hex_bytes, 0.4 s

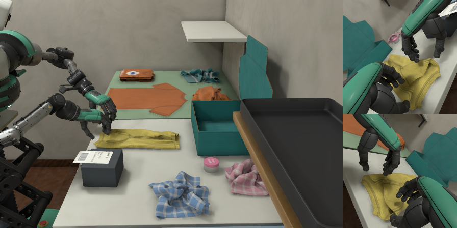R -284 558 1108, 21 97 15, 79 -25 56, 36, tips 15 21 124, 21 73 125, 4 73 125, -13 73 122, -28 75 109. L -284 557 1219, 22 97 -14, -83 26 50, 37, tips 15 -21 124, 21 -73 125, 4 -73 125, -13 -73 122, -27 -76 110. Base. Camera 1418, 0 40 92, 100 0 0

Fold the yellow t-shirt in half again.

8147C98D082780F8059BB8008008008008008008008008008008008008008008007E48388D77D07F28049AD800800800800800800800800800800800800800800800800800800
